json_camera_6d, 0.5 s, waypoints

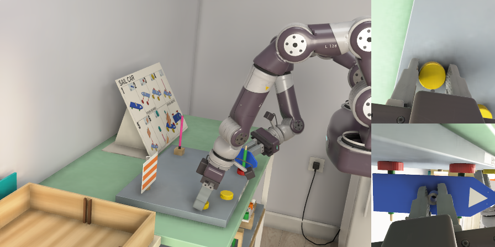R 190 104 1643, -83 43 -36, 55 48 -68, 15. L 41 213 1355, -38 86 35, 22 -28 93, 41. Base. Camera 642, 9 -95 -30
{"right": {"position": [0.190, 0.104, 1.643], "rotation": [0.123, 0.762, 0.636, 0.548, 0.483, -0.683], "gripper": 0.015}, "left": {"position": [0.041, 0.213, 1.355], "rotation": [-0.899, -0.430, 0.079, 0.217, -0.281, 0.935], "gripper": 0.041}, "base": [0.000, 0.000, 0.000]}

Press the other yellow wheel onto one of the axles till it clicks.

{"right": {"position": [0.190, 0.104, 1.643], "rotation": [0.123, 0.762, 0.636, 0.548, 0.483, -0.684], "gripper": 0.000}, "left": {"position": [0.041, 0.214, 1.356], "rotation": [-0.898, -0.434, 0.079, 0.217, -0.279, 0.936], "gripper": 0.027}, "base": [0.000, 0.000, 0.000]}
